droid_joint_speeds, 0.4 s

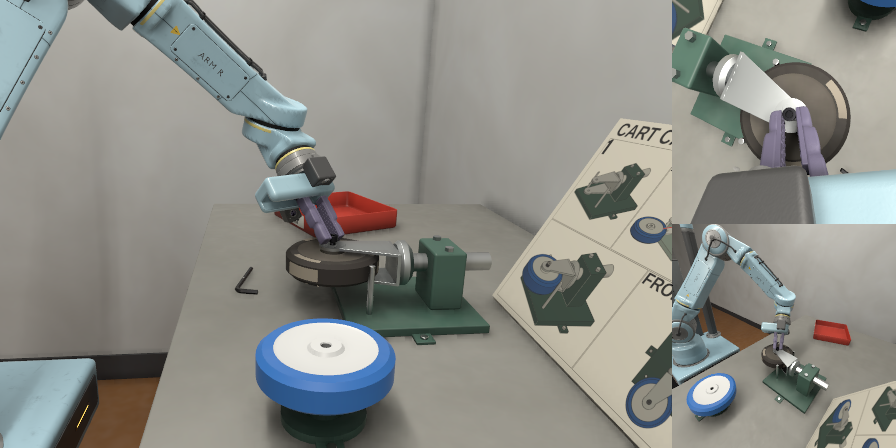R joints -62 29 -33 107 -55 63 97, 508 175 104, 38 -60 -70, -84 -54 0, 12. Torso joints 373. Base. Camera 405 -492 305, 15 95 -27, 99 -15 4

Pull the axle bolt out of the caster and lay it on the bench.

[-0.06, -0.25, 0.00, 0.37, -0.33, -0.63, 0.07, 1.00, 0.000, 0.000, 0.000, 0.000]
